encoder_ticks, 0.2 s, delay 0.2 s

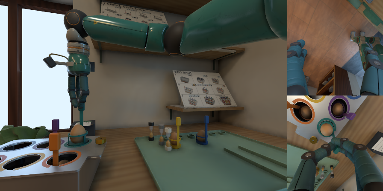R joints 109 59 -71 85 -86 96 -132, 573 -195 206, 11 -5 -99, 99 3 11, 0, tips 0 -6 145, 12 0 143, -12 11 147. L joints 124 136 -86 127 -69 105 -71, 246 470 242, 0 0 -100, 0 -100 0, 126, tips 0 75 145, 12 -74 147, -12 -74 147. Torso joints 439. Base. Head -46 0. Camera 167 -65 230, 70 -72 0, -72 -70 0
3290,2722,1239,3012,1064,3135,549,0,0,-6,145,12,0,143,-12,11,147,3464,3594,1069,3493,1268,3242,1242,126,0,75,145,12,-74,147,-12,-74,147,439,0,0,2048,1525,2048

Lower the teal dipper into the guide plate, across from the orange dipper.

3284,2723,1238,3018,1061,3129,552,0,0,12,135,12,-8,138,-12,-11,136,3464,3594,1069,3493,1268,3242,1242,126,0,75,145,12,-74,147,-12,-74,147,439,0,0,2048,1526,2048
